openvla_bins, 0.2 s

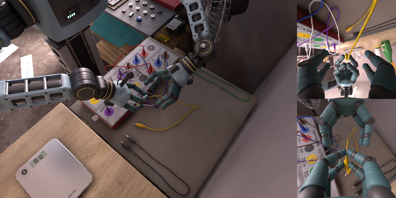R -24 1 696, 69 18 70, 41 70 -59, 0, tips 19 -7 130, 19 7 131, -19 12 131, -19 -12 132. L 26 -18 710, -73 63 25, 41 70 -58, 84, tips 19 50 131, 19 -50 131, -19 -50 131, -19 50 131. Base. Camera 751, -4 -49 -87

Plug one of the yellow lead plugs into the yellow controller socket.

128 128 128 128 128 128 0 128 128 128 128 128 128 128 128 128 128 128 128 115 140 133 128 128 128 145 128 121 128 128 135 128 128 130 128 128 121 128 128 128 128
